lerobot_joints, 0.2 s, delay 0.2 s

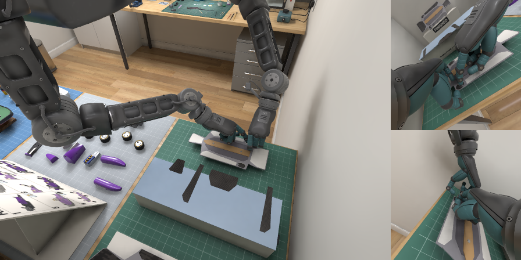R joints -7 6 -50 91 -49 -52 70, 384 27 873, 25 2 -97, 97 3 25, 0, tips 33 78 94, 29 111 121, 6 40 64, -10 38 58. L joints 58 27 -103 71 114 -31 -73, 465 43 880, 1 -4 -100, 3 100 -4, 17, tips 17 -25 106, 17 -71 109, 6 -44 74, -10 -40 66. Torso joints 731. Base. Camera 468 -461 1470, -27 62 -74, 92 38 -2
{"right_j1.pos": -7.3, "right_j2.pos": 6.3, "right_j3.pos": -50.1, "right_j4.pos": 90.6, "right_j5.pos": -49.1, "right_j6.pos": -52.4, "right_j7.pos": 69.6, "right_grip.pos": 0, "right_thumb_x.pos": 33.1, "right_thumb_y.pos": 77.9, "right_thumb_z.pos": 94.2, "right_index_x.pos": 28.8, "right_index_y.pos": 111.2, "right_index_z.pos": 120.8, "right_middle_x.pos": 5.6, "right_middle_y.pos": 40.0, "right_middle_z.pos": 63.8, "right_ring_x.pos": -9.6, "right_ring_y.pos": 37.8, "right_ring_z.pos": 58.4, "left_j1.pos": 57.5, "left_j2.pos": 27.2, "left_j3.pos": -102.9, "left_j4.pos": 71.4, "left_j5.pos": 113.8, "left_j6.pos": -31.4, "left_j7.pos": -72.8, "left_grip.pos": 18, "left_thumb_x.pos": 17.2, "left_thumb_y.pos": -25.3, "left_thumb_z.pos": 106.5, "left_index_x.pos": 16.6, "left_index_y.pos": -71.2, "left_index_z.pos": 108.6, "left_middle_x.pos": 6.3, "left_middle_y.pos": -43.8, "left_middle_z.pos": 74.2, "left_ring_x.pos": -9.8, "left_ring_y.pos": -40.4, "left_ring_z.pos": 65.6, "t1.pos": 731.2, "forward.pos": 0.0, "left.pos": 0.0, "turn_left.pos": 0.0}

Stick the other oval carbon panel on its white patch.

{"right_j1.pos": -7.4, "right_j2.pos": 6.3, "right_j3.pos": -49.9, "right_j4.pos": 91.4, "right_j5.pos": -47.3, "right_j6.pos": -53.5, "right_j7.pos": 67.7, "right_grip.pos": 0, "right_thumb_x.pos": 33.2, "right_thumb_y.pos": 77.8, "right_thumb_z.pos": 94.2, "right_index_x.pos": 28.1, "right_index_y.pos": 101.1, "right_index_z.pos": 124.7, "right_middle_x.pos": 5.6, "right_middle_y.pos": 40.0, "right_middle_z.pos": 63.7, "right_ring_x.pos": -9.6, "right_ring_y.pos": 37.9, "right_ring_z.pos": 58.3, "left_j1.pos": 61.9, "left_j2.pos": 28.6, "left_j3.pos": -105.2, "left_j4.pos": 75.5, "left_j5.pos": 110.2, "left_j6.pos": -27.6, "left_j7.pos": -60.8, "left_grip.pos": 17, "left_thumb_x.pos": 17.1, "left_thumb_y.pos": -25.3, "left_thumb_z.pos": 106.1, "left_index_x.pos": 16.7, "left_index_y.pos": -68.9, "left_index_z.pos": 108.2, "left_middle_x.pos": 6.3, "left_middle_y.pos": -43.9, "left_middle_z.pos": 73.5, "left_ring_x.pos": -9.8, "left_ring_y.pos": -40.3, "left_ring_z.pos": 64.9, "t1.pos": 730.9, "forward.pos": 0.0, "left.pos": 0.0, "turn_left.pos": 0.0}
